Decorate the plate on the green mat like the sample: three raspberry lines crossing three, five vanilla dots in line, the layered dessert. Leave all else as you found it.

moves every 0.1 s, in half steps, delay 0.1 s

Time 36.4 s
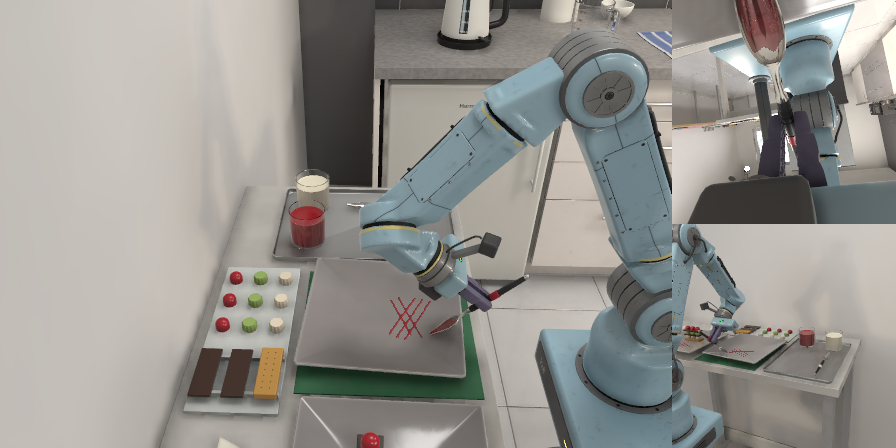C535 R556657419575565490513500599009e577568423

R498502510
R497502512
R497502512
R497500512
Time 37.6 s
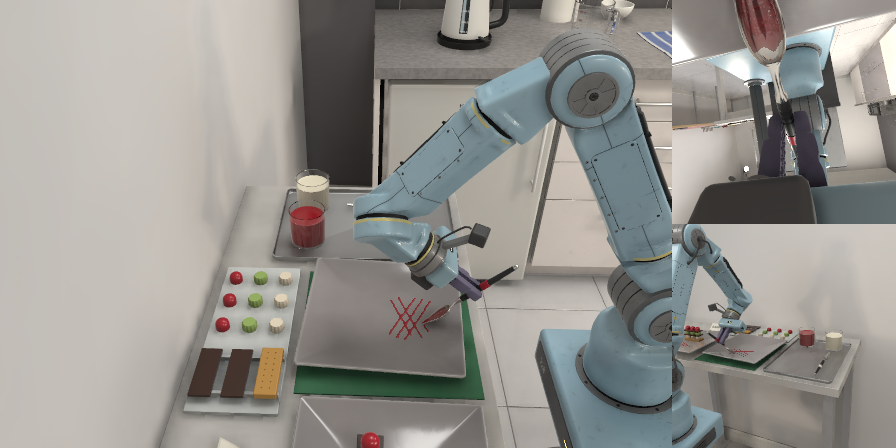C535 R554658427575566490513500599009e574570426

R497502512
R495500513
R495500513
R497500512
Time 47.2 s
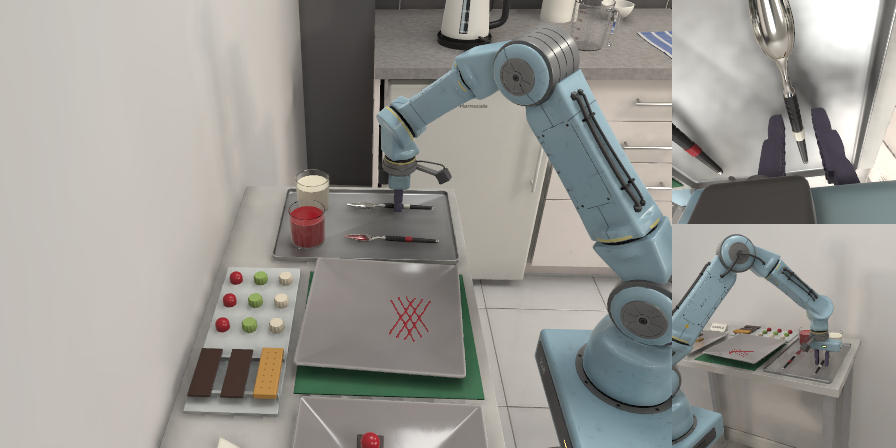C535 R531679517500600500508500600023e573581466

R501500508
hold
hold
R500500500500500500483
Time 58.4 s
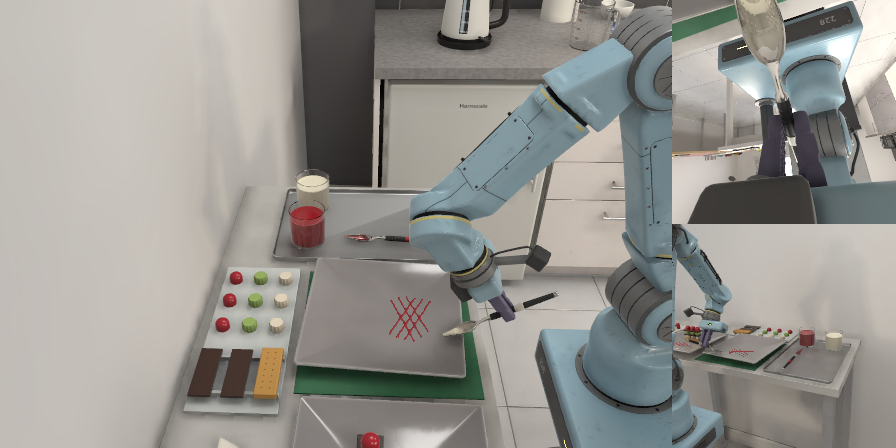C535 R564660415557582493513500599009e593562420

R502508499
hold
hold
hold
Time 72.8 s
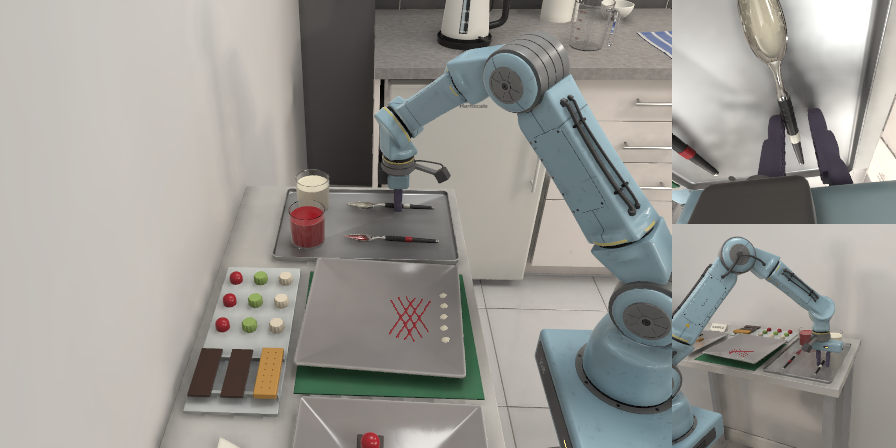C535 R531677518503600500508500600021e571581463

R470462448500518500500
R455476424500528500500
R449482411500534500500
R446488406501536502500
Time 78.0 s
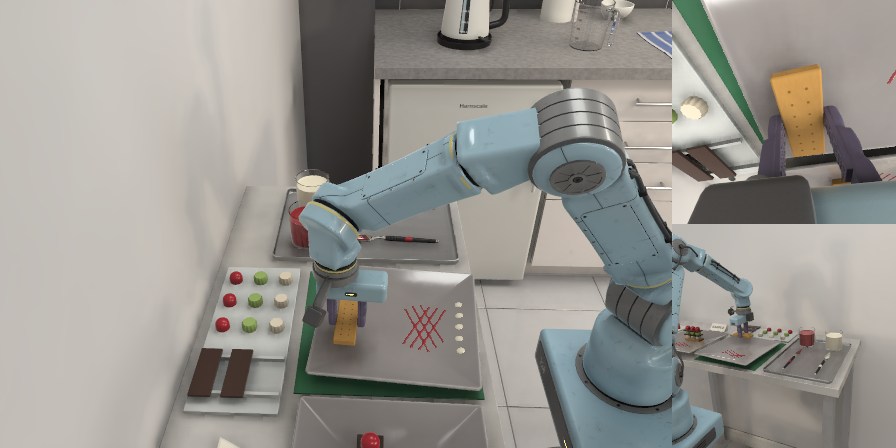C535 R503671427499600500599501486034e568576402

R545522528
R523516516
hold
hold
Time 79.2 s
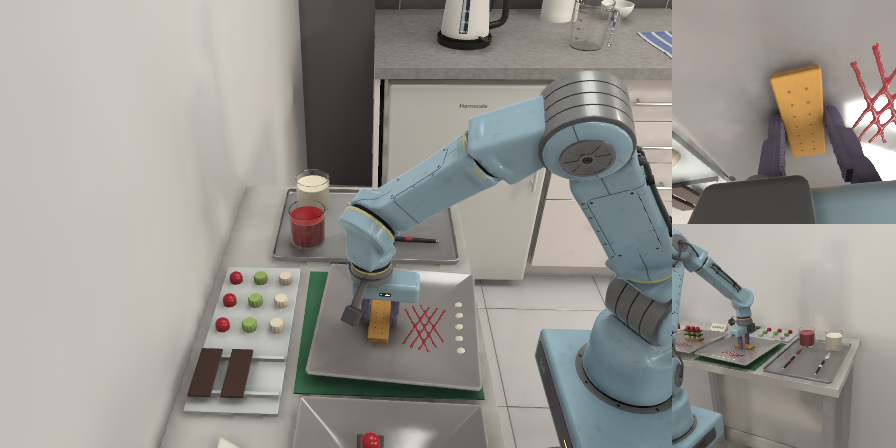C535 R512677432500600500599501485034e569575404

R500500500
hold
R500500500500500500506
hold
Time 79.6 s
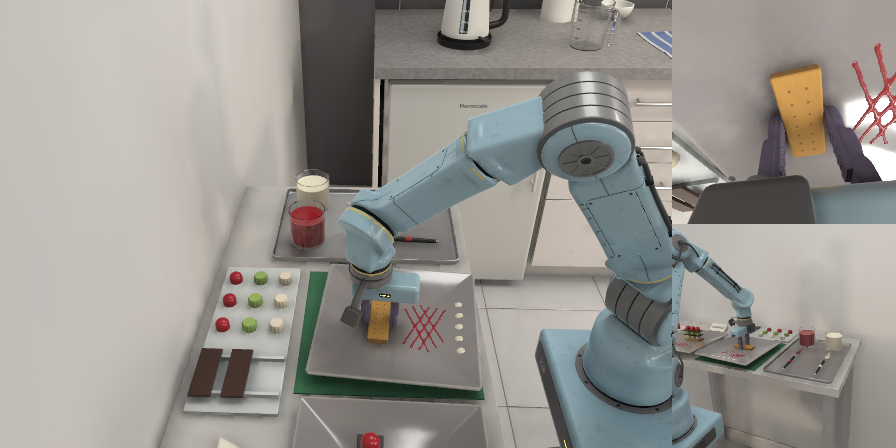C535 R512677432500600500599500485034e568575404

hold
hold
R500496500
R497474499
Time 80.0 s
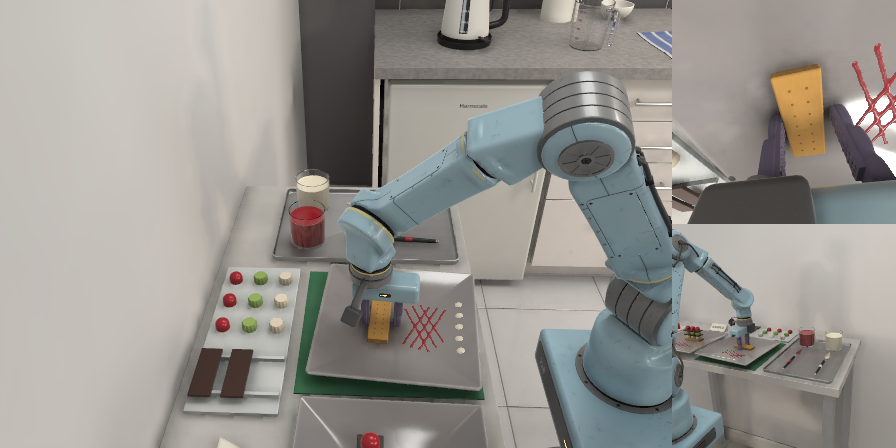C535 R512677432500600500599500485040e569575404

R489456500500500500493
R464464499500498500500
R436484498499496498500
R418496498499496498500
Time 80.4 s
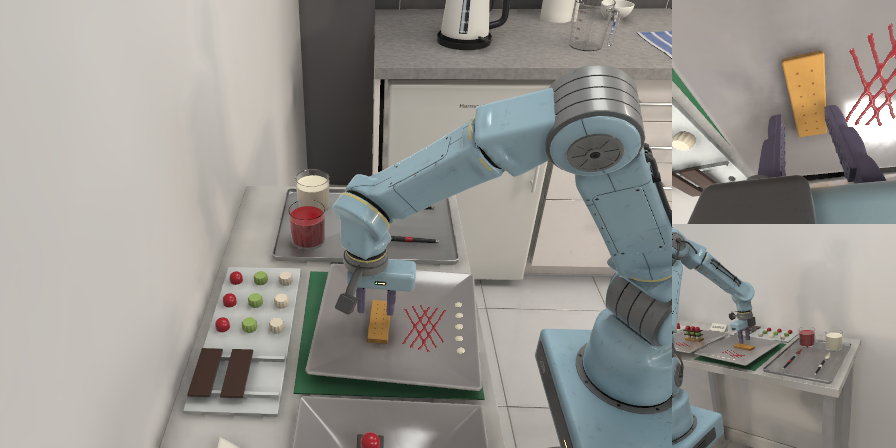C535 R506670432500600500599500486033e567576404

R413496498500494500500
R411498497501494502500
R411504497501494502500
R411510497500494500500
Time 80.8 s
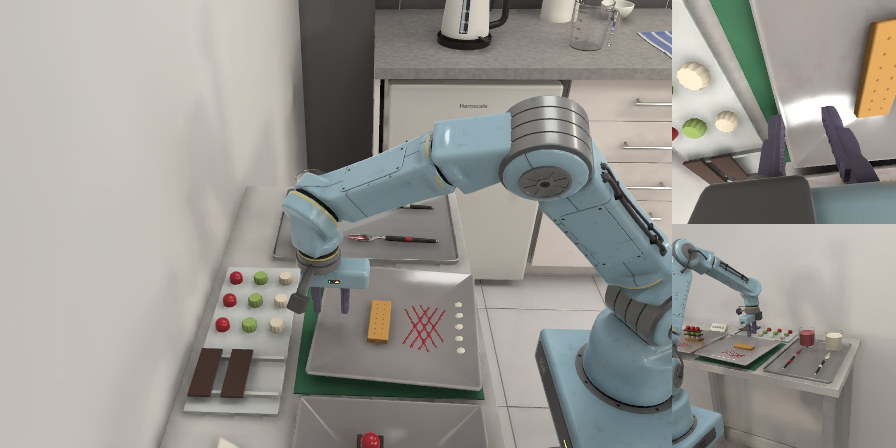C535 R489669431500600500599500489033e557583404

R418514498498496501500
R436516498498496501500
R458514499
R479506498
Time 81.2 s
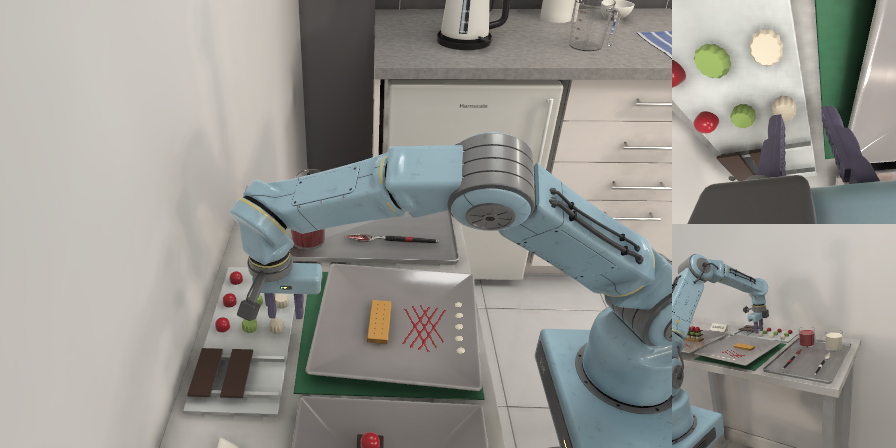C535 R472672431501600500600499493033e545596407

hold
hold
R501500502
hold
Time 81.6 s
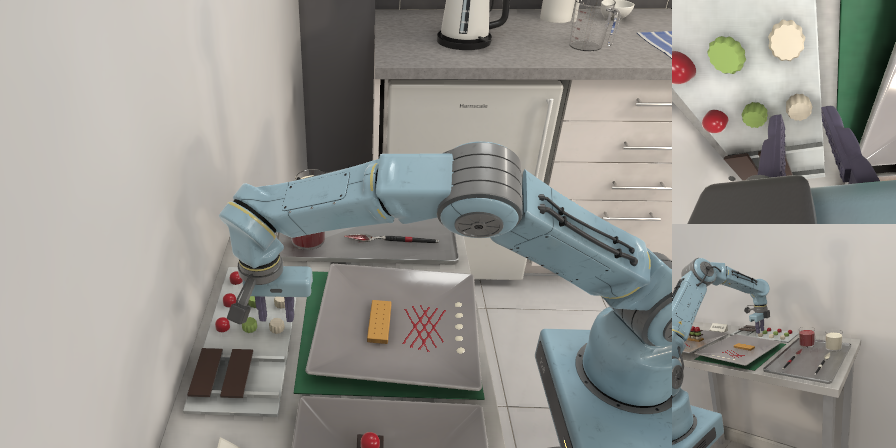C535 R469673431500600500600500493033e543598407

hold
R499510498
R499520498
R501524497
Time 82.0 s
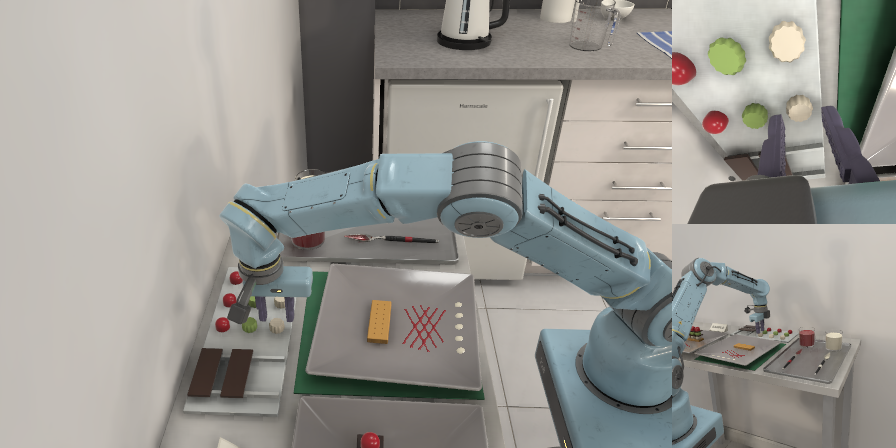C535 R469673431500600500600500493033e543598407

R502518499
R504510500
R504506500
hold
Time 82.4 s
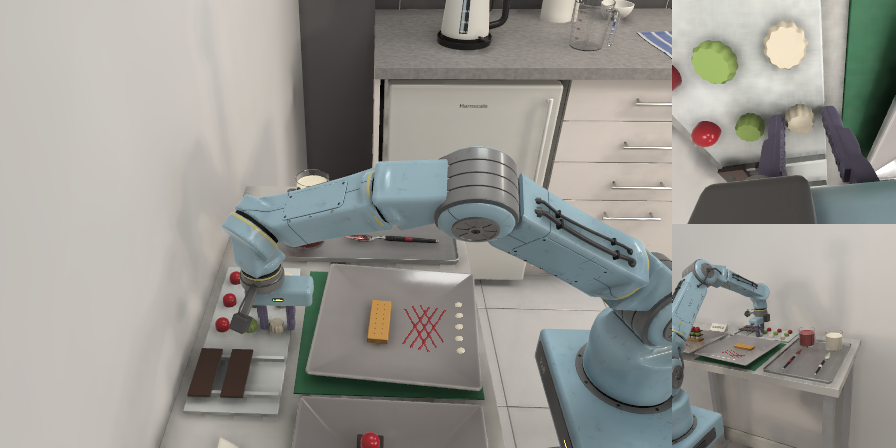C535 R469678430500600500600500493033e542599407

hold
R500500500500500500491
hold
hold
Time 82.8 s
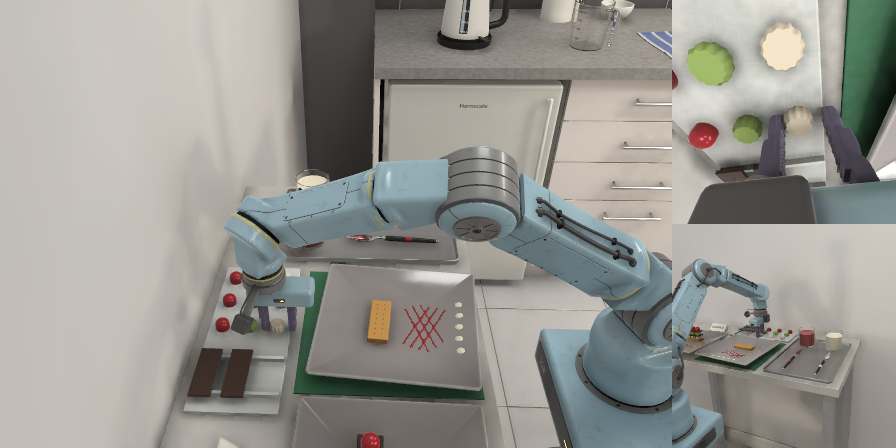C535 R470678430500600500600500493030e542599407

hold
hold
hold
R500474500
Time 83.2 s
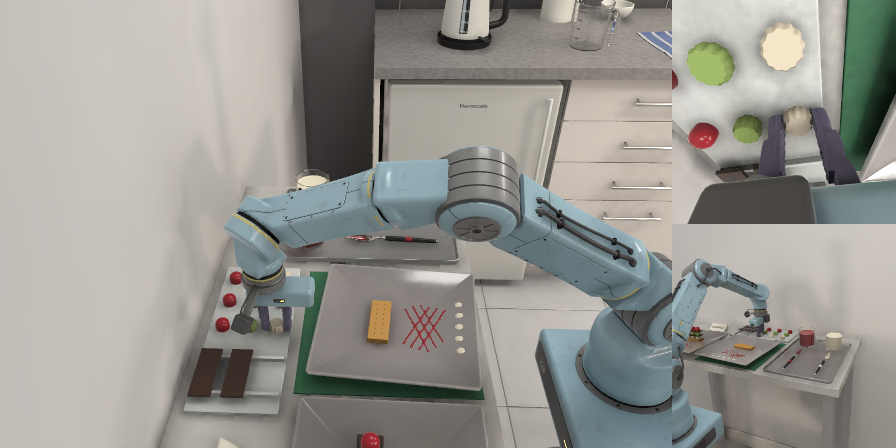C535 R470678430500600500600500493025e542599407

R507452501
R534456507501502502500
R565478512500504500500
R584486517500506500500e557444490
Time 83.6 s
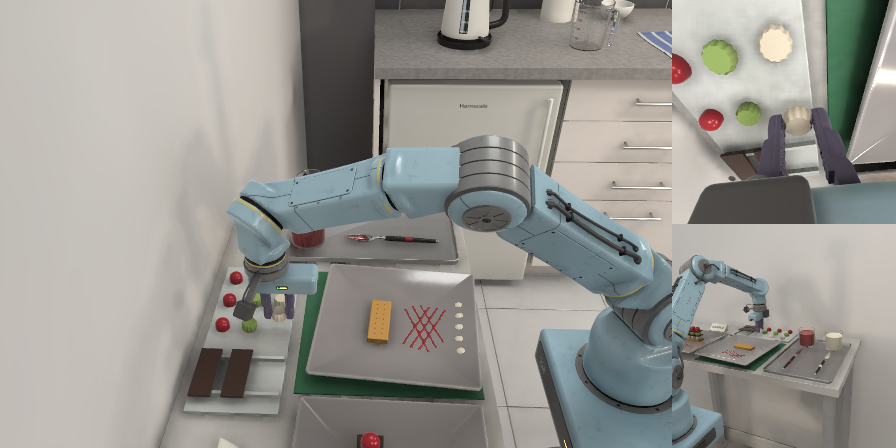C535 R473671431500600500600500493025e546594407

R592490520500506500500e559444491
R594494519500506500500
R592498520499508498500
R594504519501506497500
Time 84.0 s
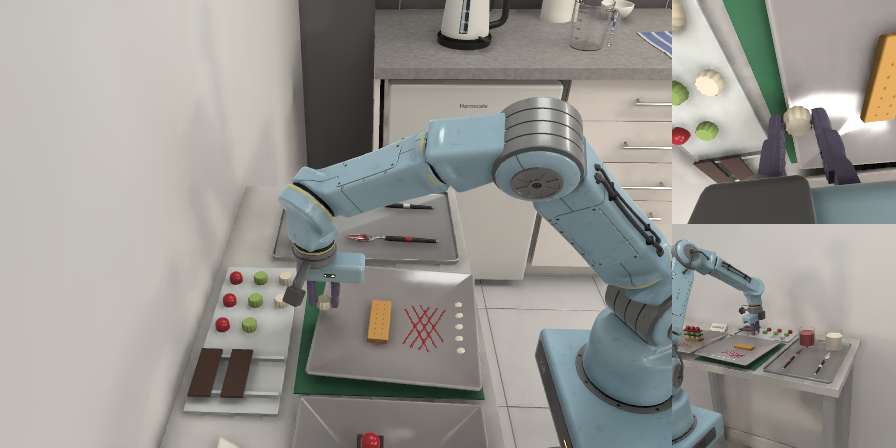C535 R492669435499600500599501488025e559582405

R590508519502504499500
R570510514
R544510509
R521506504
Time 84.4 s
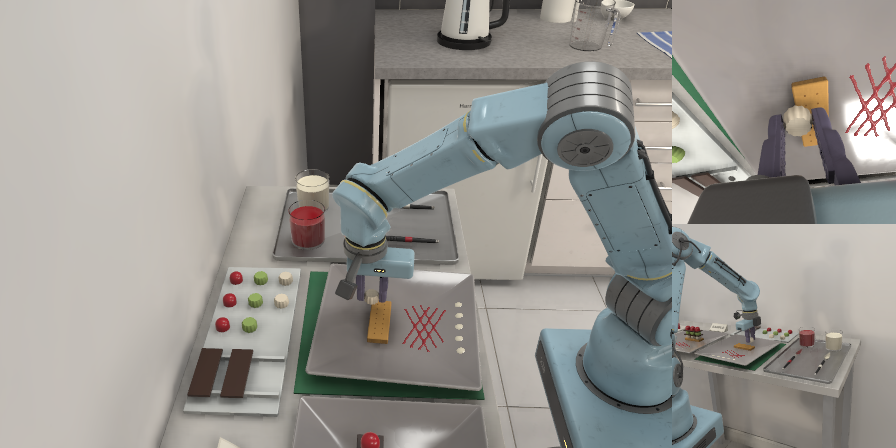C535 R511670439499600500599501485025e570573407

hold
R500500500
hold
R500502500
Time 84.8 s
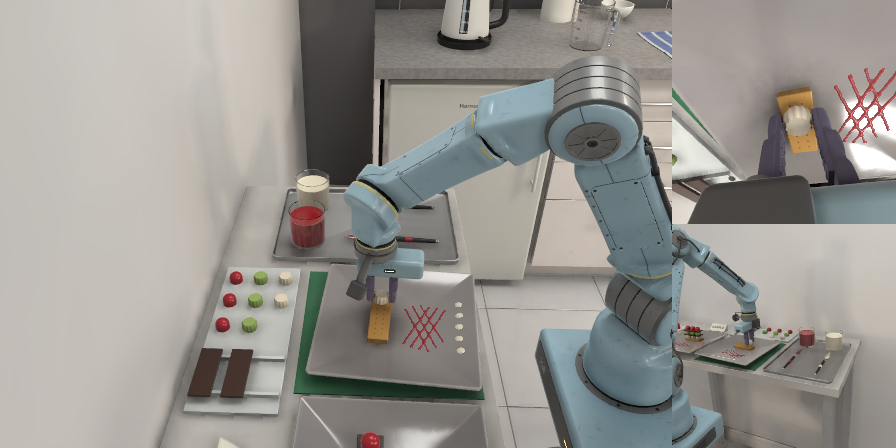C535 R514671439500600500599500485025e572572408

R500510500
R500518500
R500516500
R500510500
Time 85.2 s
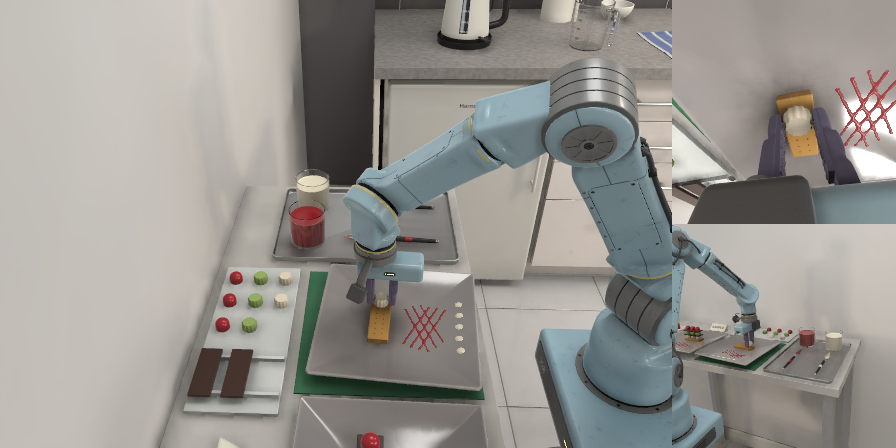C535 R514673439500600500599500485025e570573408

hold
hold
hold
R500500500500502500508
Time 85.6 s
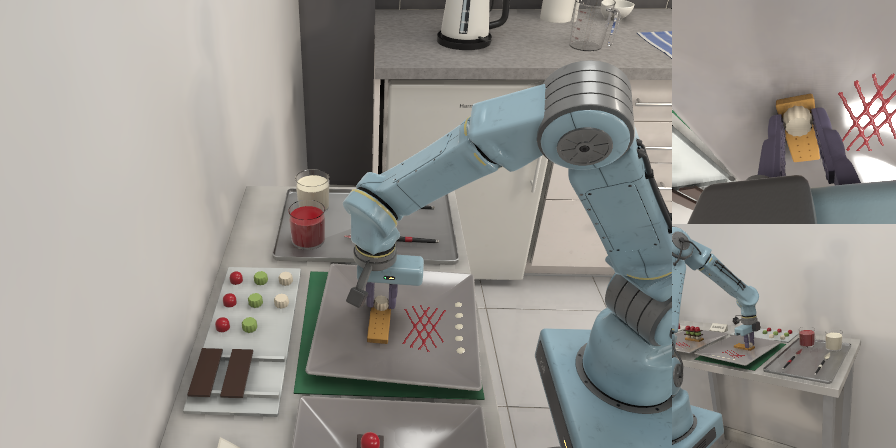C535 R514674439500600500599500485025e570574407

hold
hold
hold
R498488501
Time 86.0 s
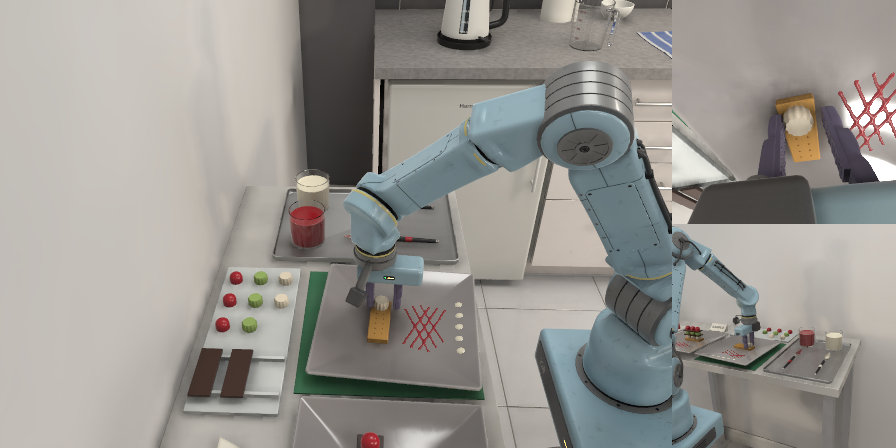C535 R514674439500600500599500484033e570574407

R496464502
R482458504500498500500
R450476507500496500500
R424496510500496500500
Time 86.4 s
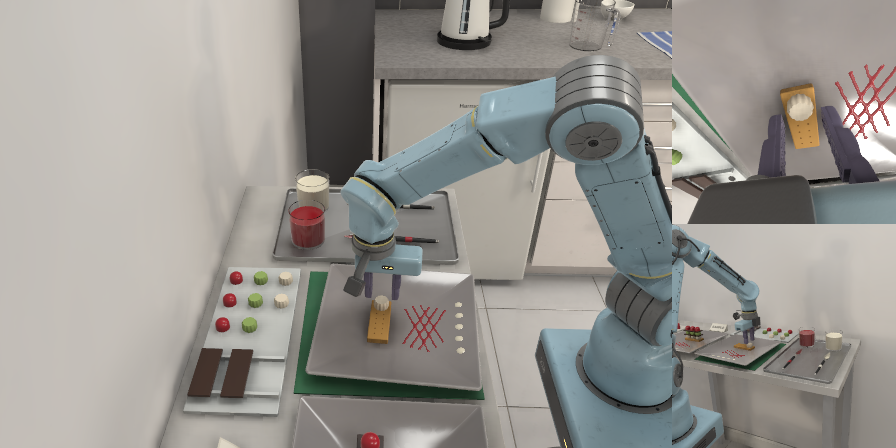C535 R512668440500600500599500485033e572572408

R413502511500496500500
R409504513500494500500
R407510513500494500500
R408514515500494500500
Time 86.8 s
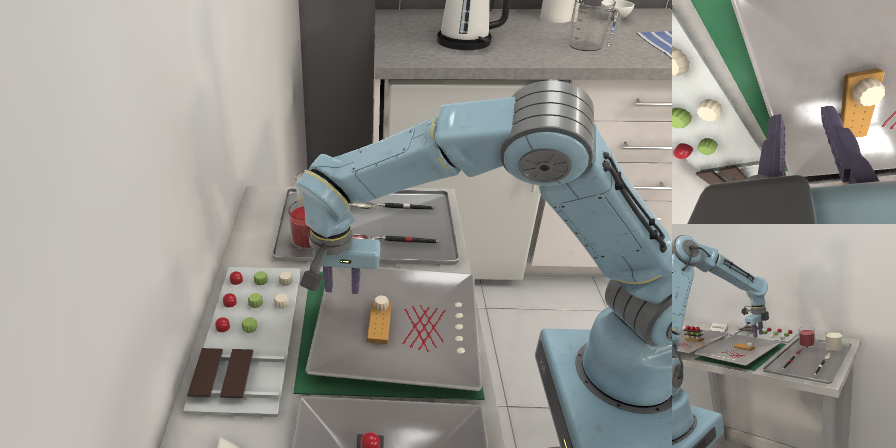C535 R494668442500600500599500488033e559581409

R412518514498494501500
R422518511
R441518509501496502500
R464512503
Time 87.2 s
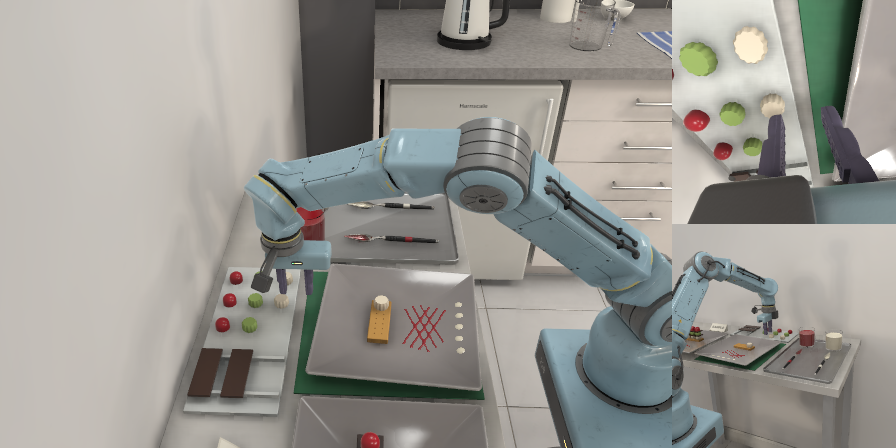C535 R475671445501600500600499492033e545594413

R485506500
hold
hold
R498510501
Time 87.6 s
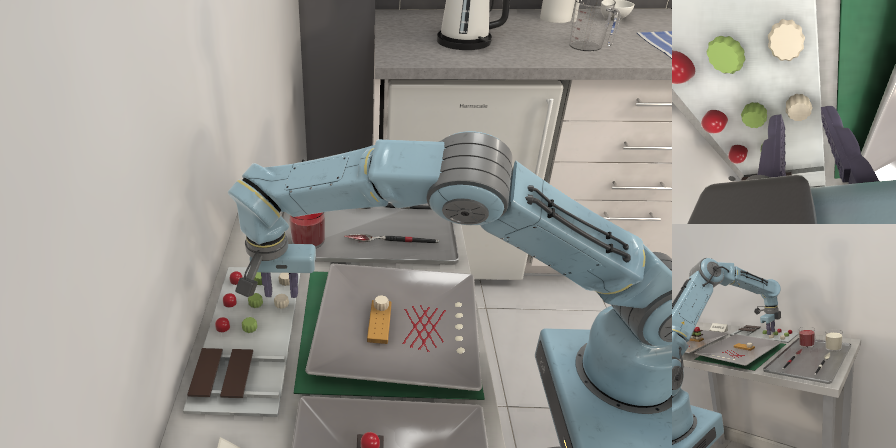C535 R470673445500600500600500493033e541598415

R498520501
R500522500
R504516500
R504512500
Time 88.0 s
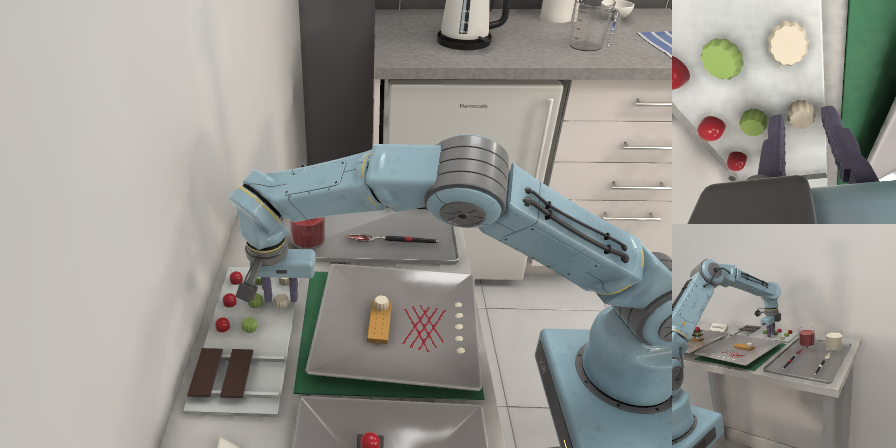C535 R470676445500600500600500493033e540599414

R504506500
hold
hold
R500500500500500500492
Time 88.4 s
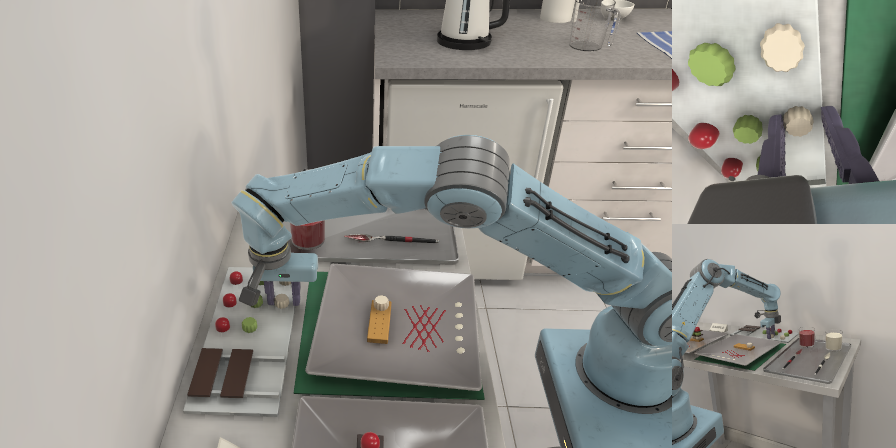C535 R471678445500600500600500493033e540599414

hold
hold
hold
hold
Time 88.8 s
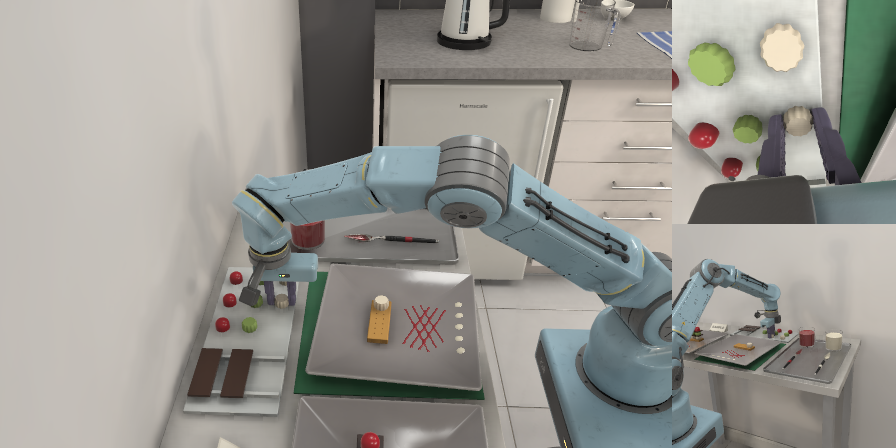C535 R471678445500600500600500493025e540599414

hold
R500476500
R505452498
R533456490500502500500
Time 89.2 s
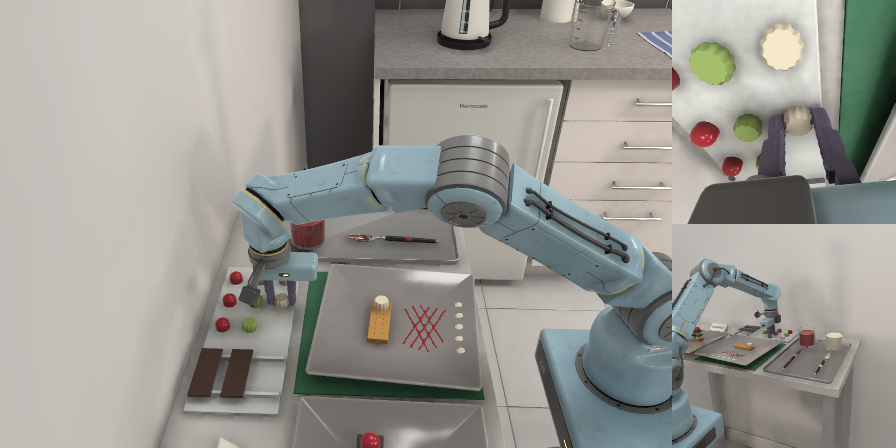C535 R471676445500600500600500493025e541598414

R561476479500504500500
R578484473500506500500
R586486472500506500500
R591490472499506498500
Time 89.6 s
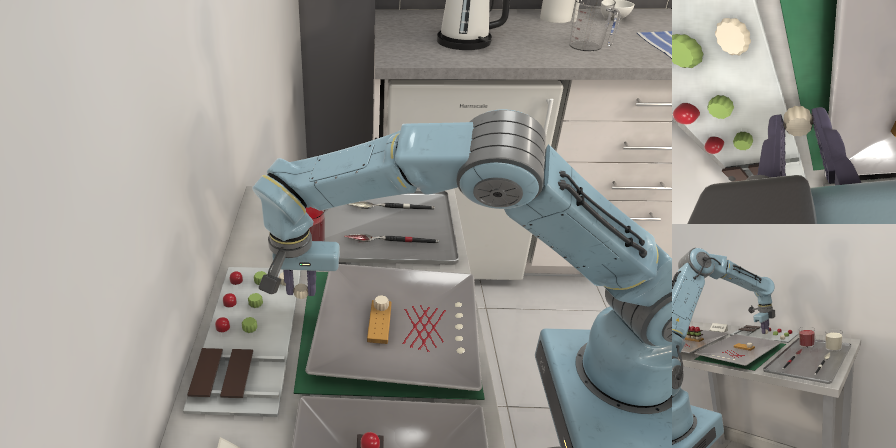C535 R482669442499600500600501491025e551588410

R592494470499508498500e567452474
R590502470
R584506473500504500500
R565510479
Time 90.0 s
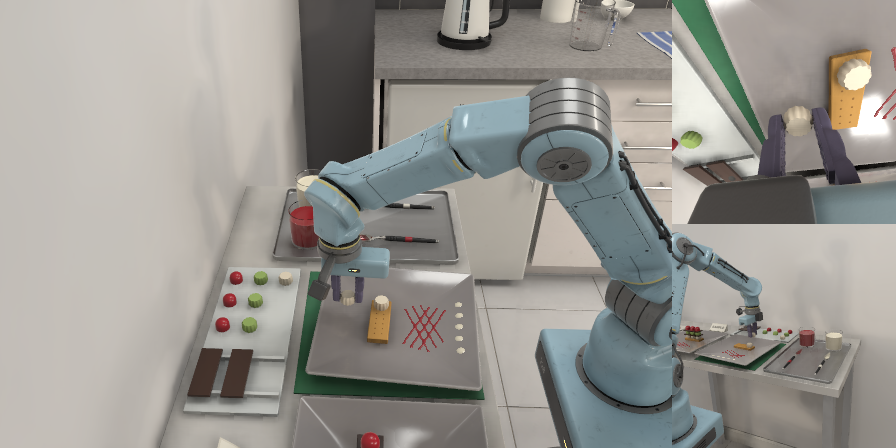C535 R502668435500600500599500486025e566577405

R544510485
R523508492
hold
hold
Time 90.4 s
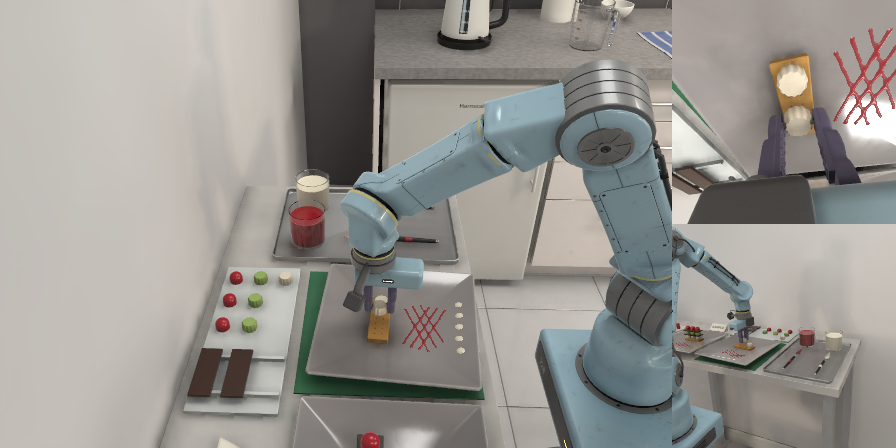C535 R513670432499600500599500485025e573572404

hold
R500508500
R500516500
R499518498
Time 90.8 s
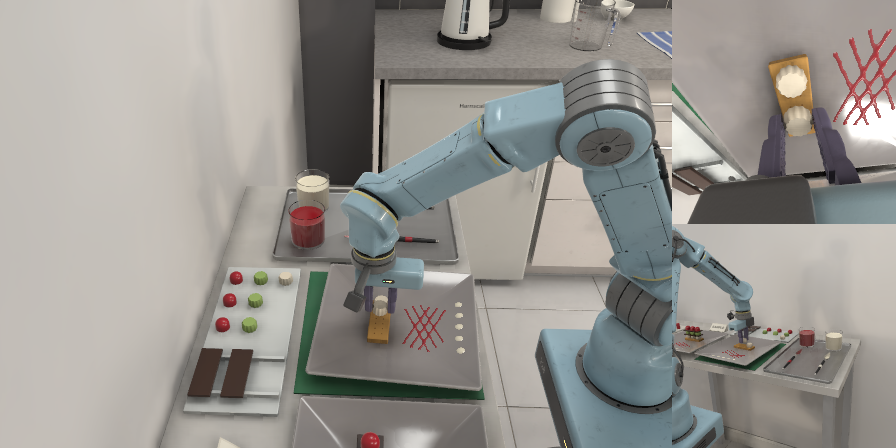C535 R513671432500600500599500485025e572573404

R500516500
R498512501
R498508501
hold
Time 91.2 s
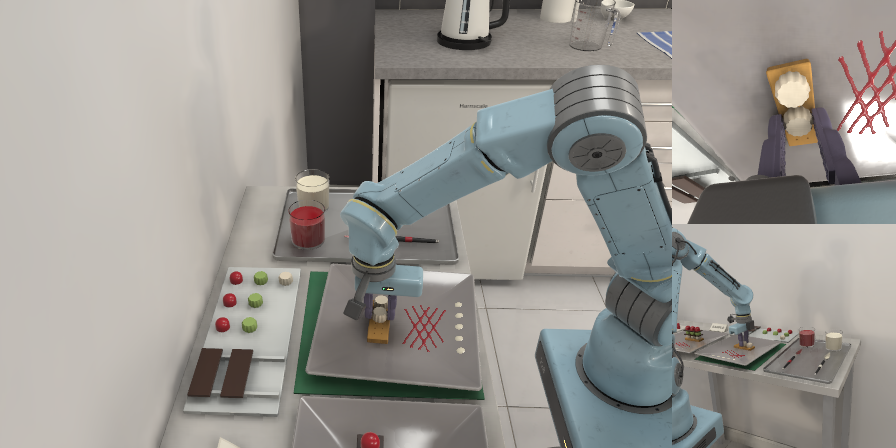C535 R513674432500600500599500485025e571574404

hold
R500500500500500500508
hold
hold
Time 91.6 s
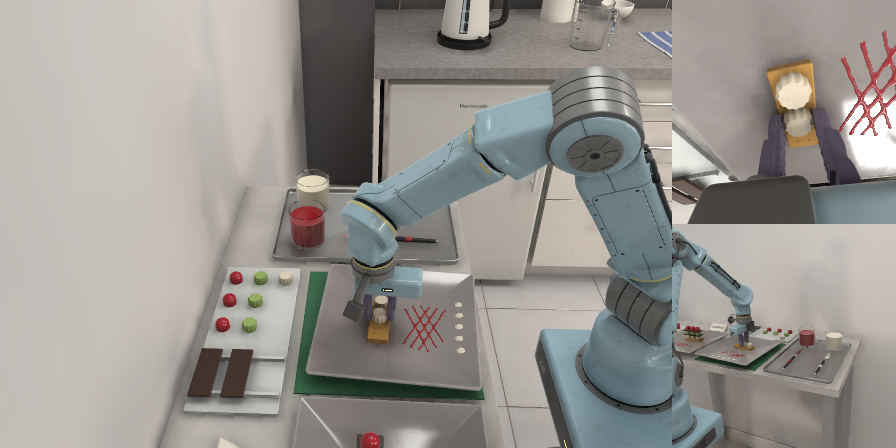C535 R513674432500600500599500485032e571574404

hold
R500496500
R498474501
R491456504
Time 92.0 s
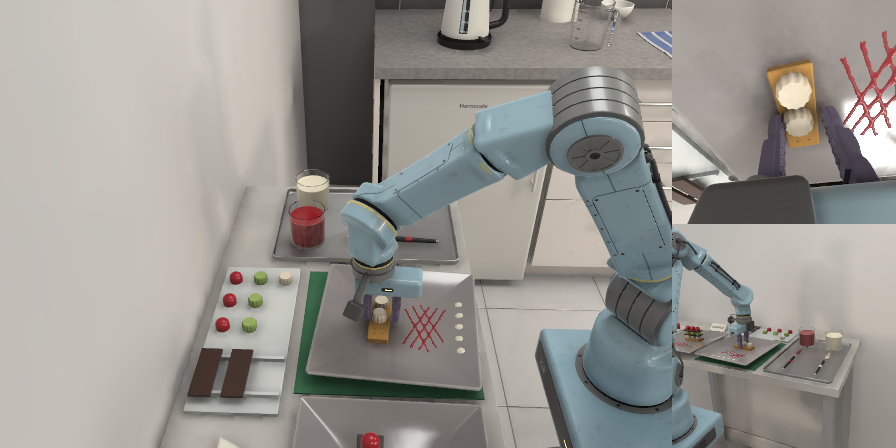C535 R513674432500600500599500485033e571574404

R466466522
R436488542500496500500
R420502556
R415504560500494500500
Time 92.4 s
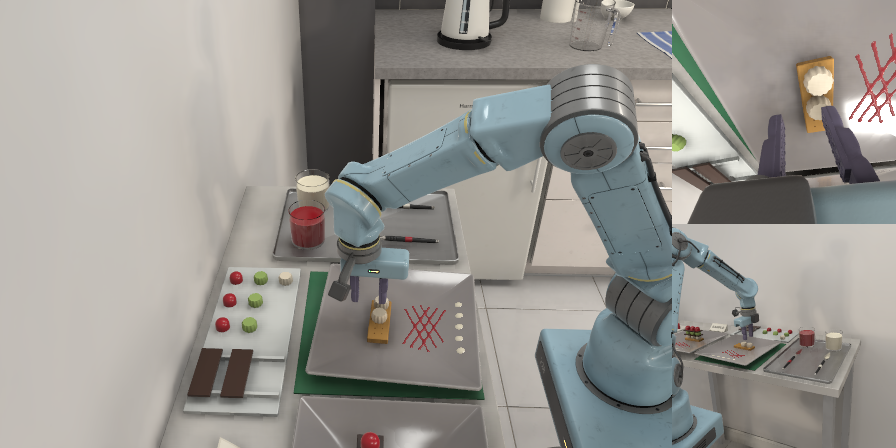C535 R505668437500600500599500486033e568575406

R413508561500494500500
R415510560500494500500
R415514560500494500500
R418518557500496500500
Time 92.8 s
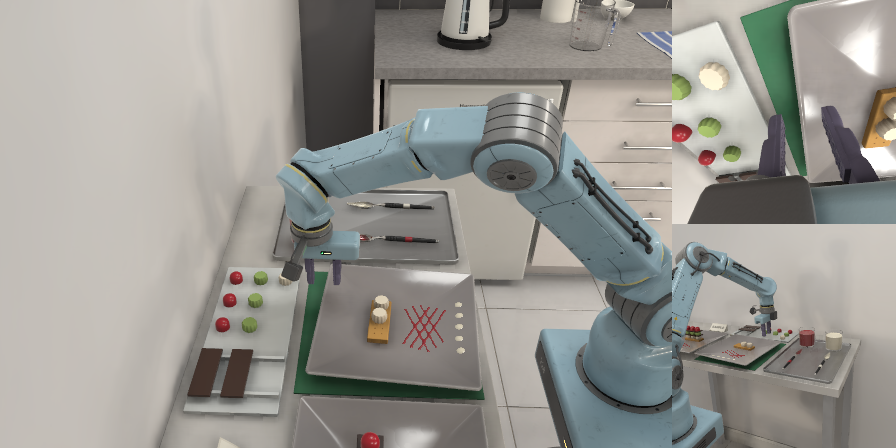C535 R486669450500600500600500490033e552587414

R435518545501496502500
R457516531
R478510514
hold
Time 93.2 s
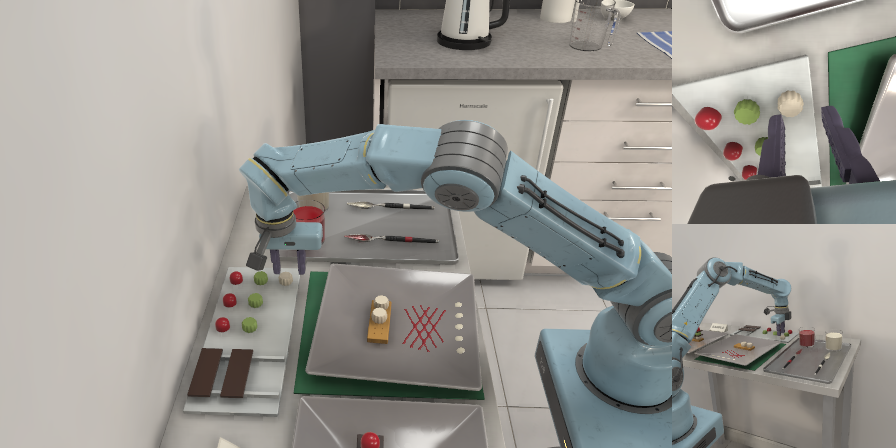C535 R472672460500600500600500493033e540599423

hold
hold
hold
R500510500
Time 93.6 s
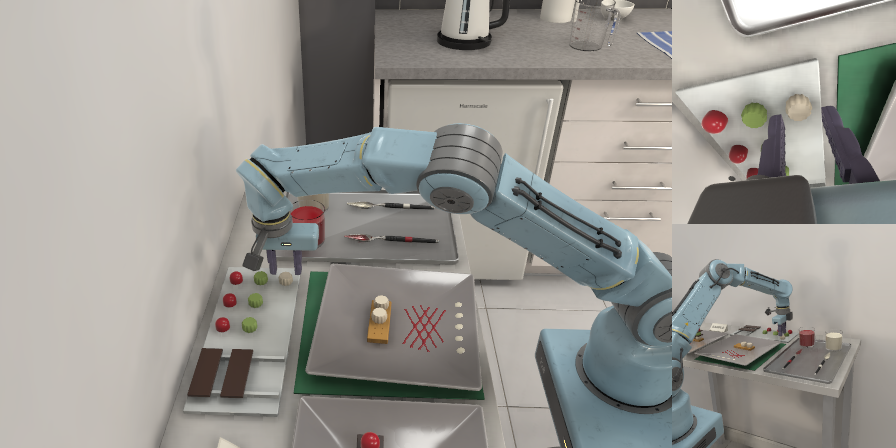C535 R471673460500600500600500493033e540600423

R498520501
R500522500
R502516499
R504510498
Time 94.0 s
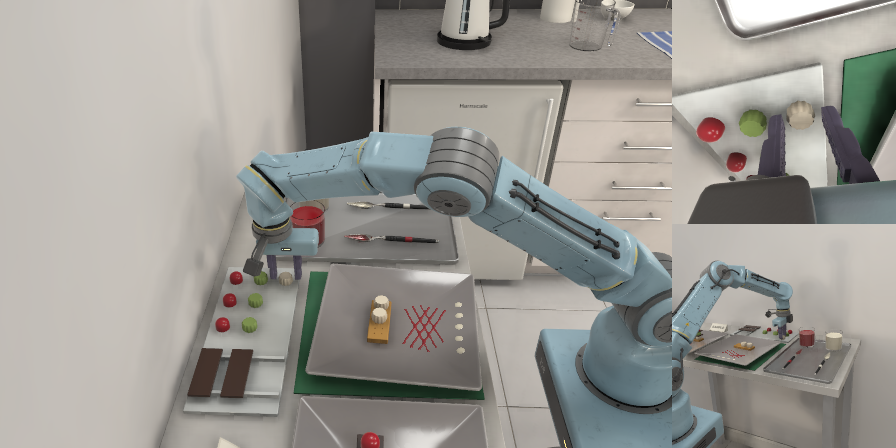C535 R471676461500600500600500493033e539601423

R504506500
hold
hold
R500500500500500500491
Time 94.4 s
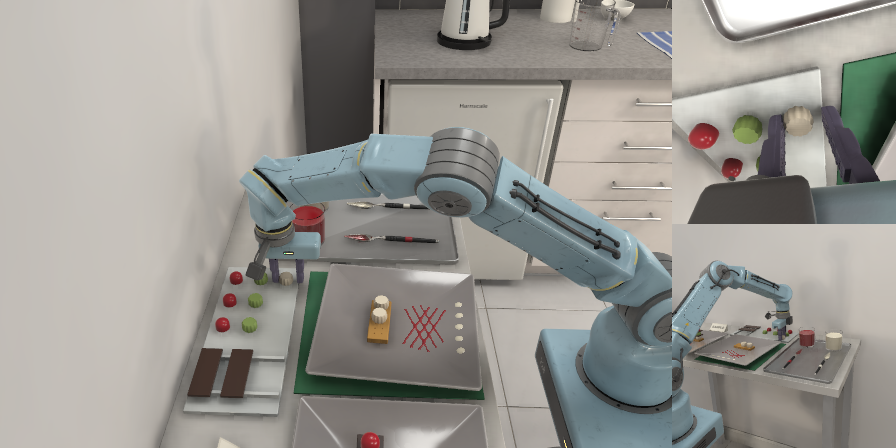C535 R472678460500600500600500493033e539601423

hold
hold
hold
hold
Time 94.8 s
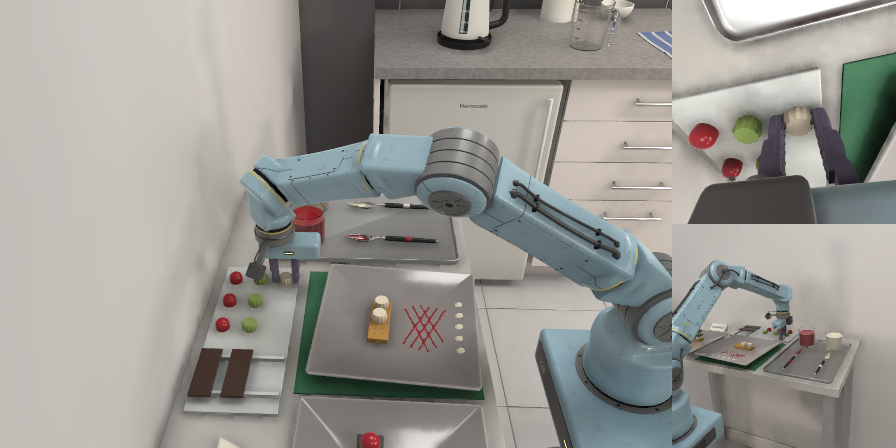C535 R472678460500600500600500493025e539601423

hold
R500476500
R505452496
R525456478
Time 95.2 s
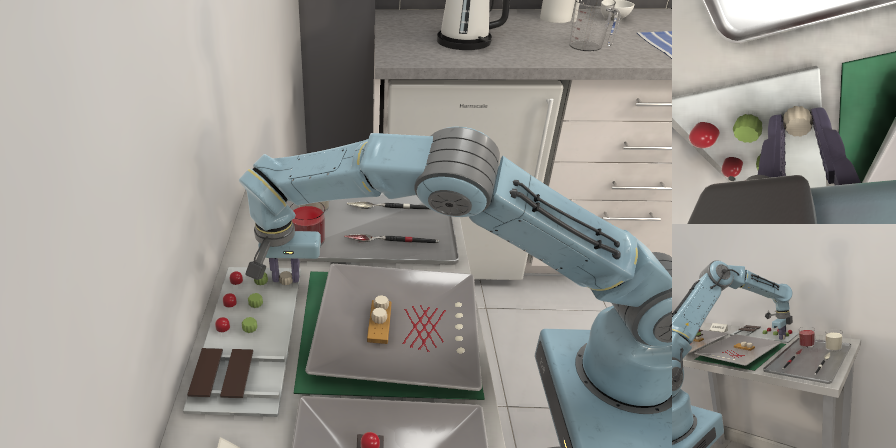C535 R472674460500600500600500493025e541599423

R546476457500502500500
R560484444500504500500
R569486438500506500500
R570492436499506498500
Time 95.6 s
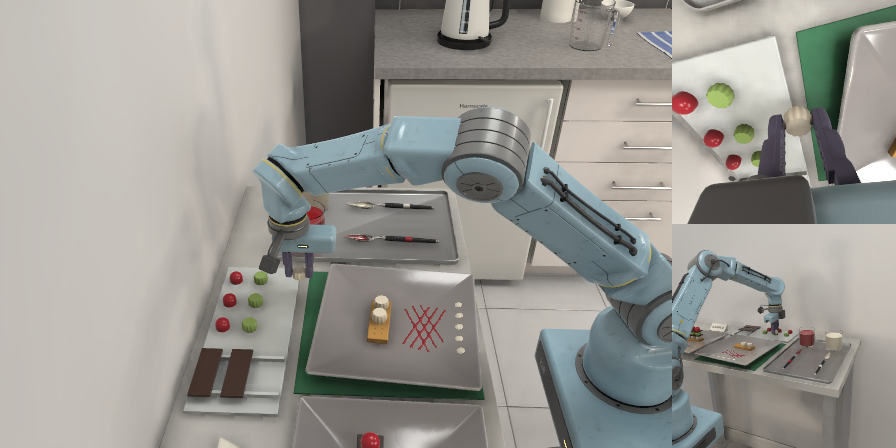C535 R482669451499600500600501491025e551587414

R569496438499506498500e556458453
R569496438500506500500
R570496436500506500500
R569502438
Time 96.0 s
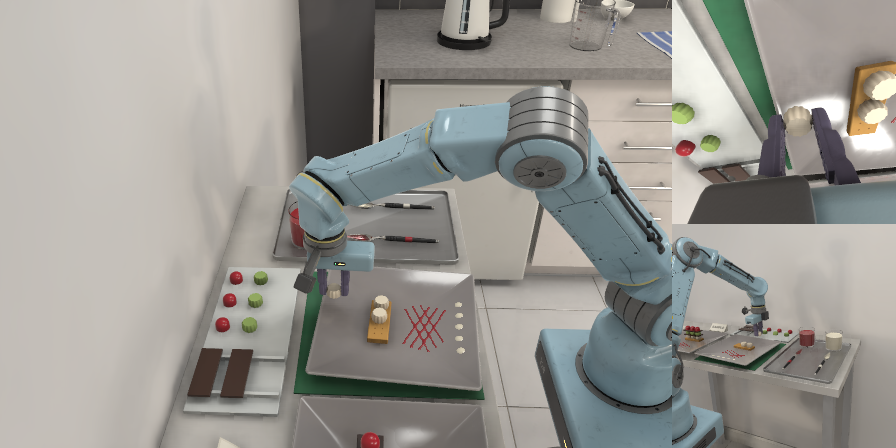C535 R496668439499600500599501487025e561580407

R562508443499502498500
R550510455
R533510470500502500500
R517506484
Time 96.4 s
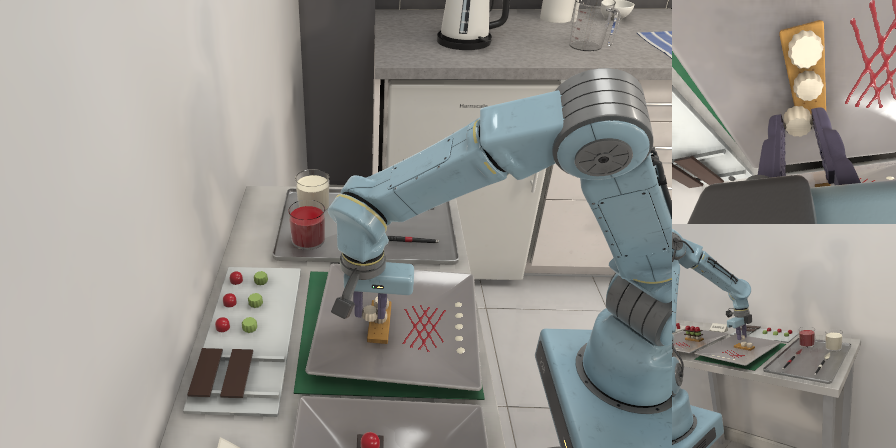C535 R509669426500600500599500485025e572573402

hold
hold
hold
R498508501
